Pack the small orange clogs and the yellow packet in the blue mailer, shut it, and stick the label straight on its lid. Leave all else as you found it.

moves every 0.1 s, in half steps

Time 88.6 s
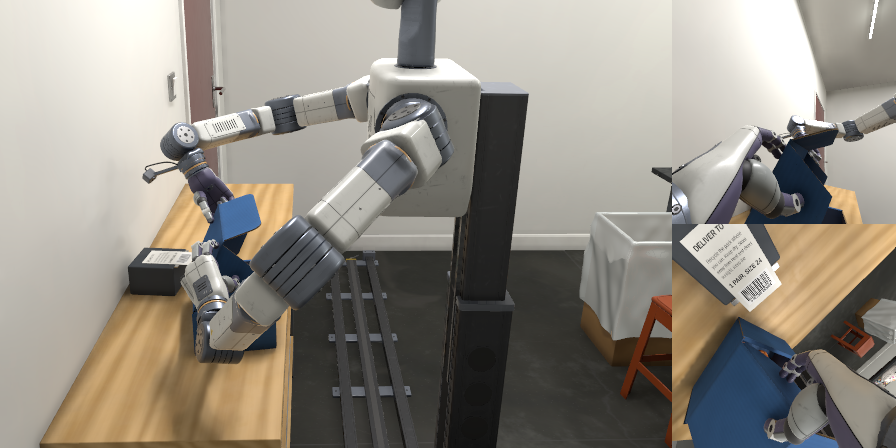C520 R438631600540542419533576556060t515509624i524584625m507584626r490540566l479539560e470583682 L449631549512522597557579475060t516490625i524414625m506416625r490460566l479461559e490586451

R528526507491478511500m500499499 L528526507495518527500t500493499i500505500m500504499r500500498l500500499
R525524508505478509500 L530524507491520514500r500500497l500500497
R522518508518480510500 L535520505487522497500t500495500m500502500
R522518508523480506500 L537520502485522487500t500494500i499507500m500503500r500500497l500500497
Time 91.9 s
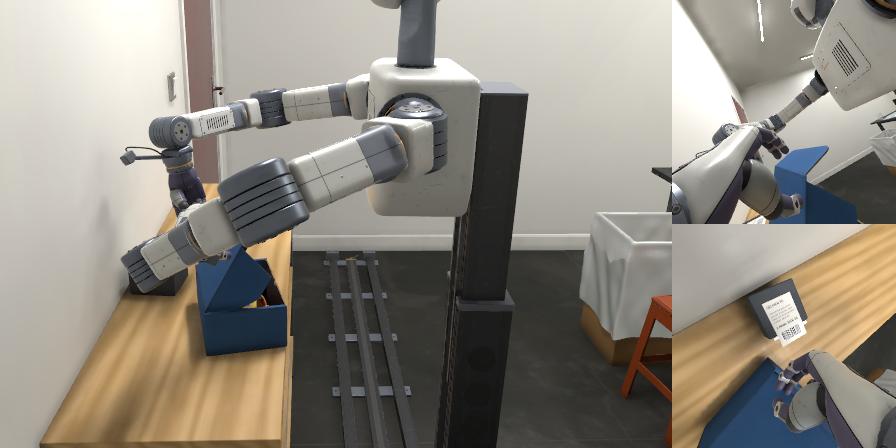C520 R422632596536573442483567573010t516536622i523560624m506562623r490540564l478539558e461577671 L452615548540559570490579439059t515490624i523417625m506417626r490460566l479461559e479565455

R489514473505482509500m500503502 L511486506489524529500
R490518468502482510500 L509488508490524528500
R491520461502482510500 L512490510490524528500
R494524454501480508500e484502460 L511492512489524529500
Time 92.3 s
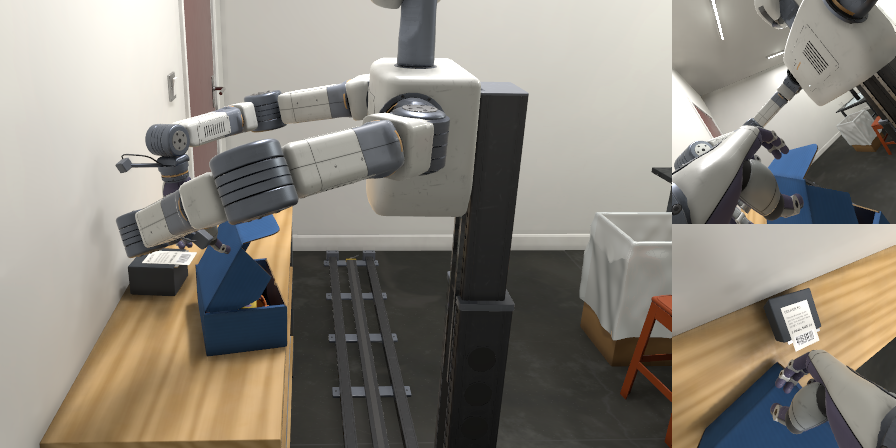C520 R420636590538576448470563571021t515529624i524564625m506565625r490540566l478539559e458578664 L454613549537572559464569438059t515490624i523417625m506417626r490460566l479461559e476559458

R497526448502480507500 L510494513490524531500
R502530442501478506500 L510494516491524529500
R507536435501478506500 L512494520491524526500
R513542425496478505500 L514496524491522526500
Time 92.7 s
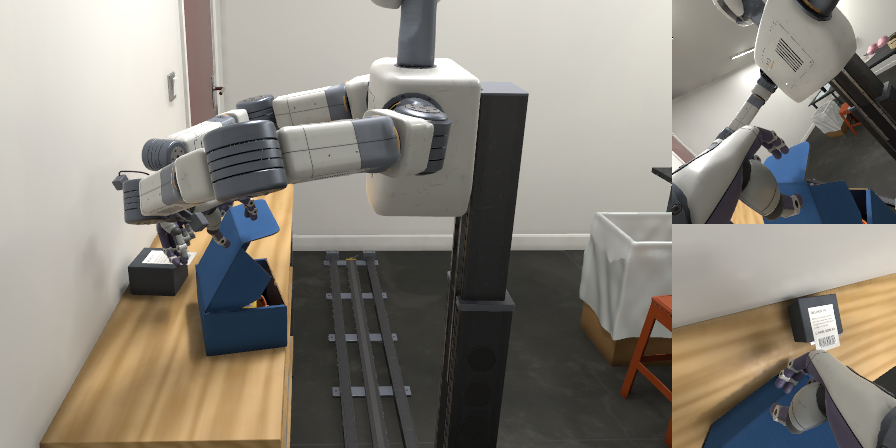C520 R421642578543578455457561566021t515529624i524564625m506565625r490540566l478539559e455580654 L456612552530583548441555441059t515490624i523417625m506417626r490460566l479461559e473554462

R518544419495478503500 L515498528494520523500
R520538429496482502500 L514498527497516519500
R519530446497486500500 L512498520498512512500
R511516471 L505500512499506507500
